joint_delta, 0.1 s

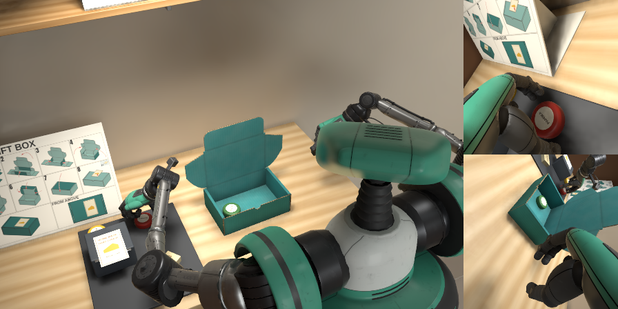R joints 61 64 -52 92 106 -68 -79, 530 -275 1004, 34 0 -94, 0 100 0, 36, tips 15 21 125, 23 72 125, 6 73 125, -10 40 66, -22 39 60. L joints 58 35 -52 72 21 -84 76, 635 321 897, 1 1 -100, -65 -76 -1, 79, tips 15 0 124, 24 -93 125, 6 -94 125, -10 -40 66, -21 -39 60. Torso joints 298. Base. Camera -410 470 1912, 72 -32 -61, -43 -90 -4

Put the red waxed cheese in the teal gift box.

R500500500500500500500501t500500500i500500500m500500500r500500500l500500500 L494497499493495510504501t500500500i500500500m500500500r500500500l500500500 B500500500
